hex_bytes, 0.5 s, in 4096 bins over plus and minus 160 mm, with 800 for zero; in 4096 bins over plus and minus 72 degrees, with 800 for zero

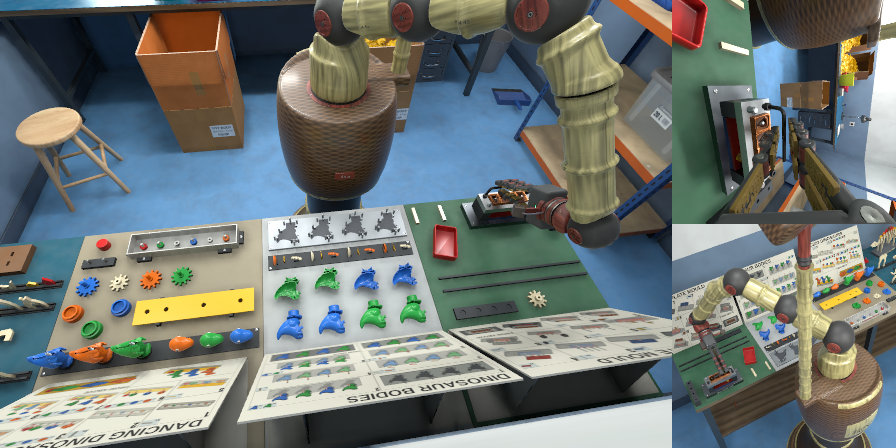R 475 681 589, -13 55 83, -7 -84 54, 15. Base. Camera 800, 2 83 56, 100 -2 0

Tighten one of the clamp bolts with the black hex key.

7F7830831A8A82882D955800800800
